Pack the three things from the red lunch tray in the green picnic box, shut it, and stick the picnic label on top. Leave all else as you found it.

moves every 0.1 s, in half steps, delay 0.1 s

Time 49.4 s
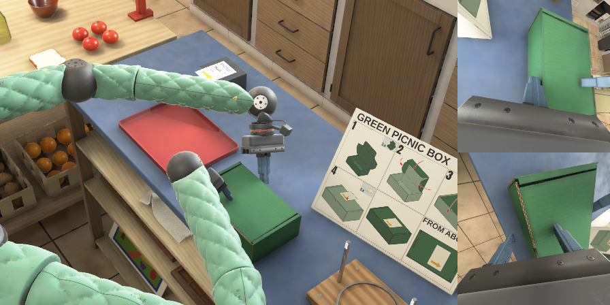C542 R503797523534591526572458555078e515742387 L535797546506577436414472458000e404746591

R529412487503496515500 L470420559508498491507
R553432480501494531473e488470458 L454446579516496484503
R576450477503492539500 L443474601523494476500
R585466478504492541484 L442492607525494473508
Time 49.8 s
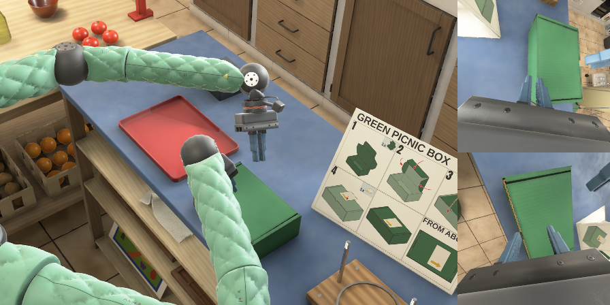C542 R510782520523594527575465557048e513736381 L530784558512580441413480455004e396737603

R588476477504492541500 L441502609525494473500
R588474477504492541484 L439500608527494474505e412488567
R590472474504492541500e505504512 L436500609527494474500e410484563
R587470474504492541484e512510528 L436496609525494473504
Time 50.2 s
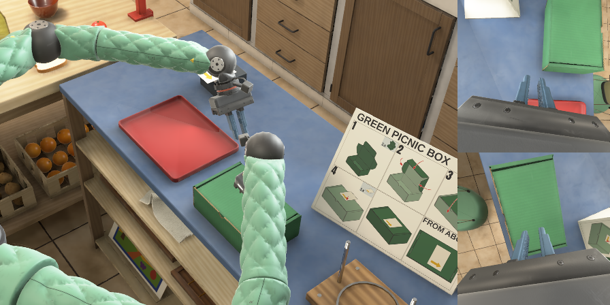C542 R529777515491595530578488561016e511733374 L518784581531585458414506449017e374733622

R582474474502492540500 L437502607525492473500
R580470477502494536500 L438494610528492472505
R548482486501496522500 L437498607527494474500
R513492494500498507500 L437496607525494473504
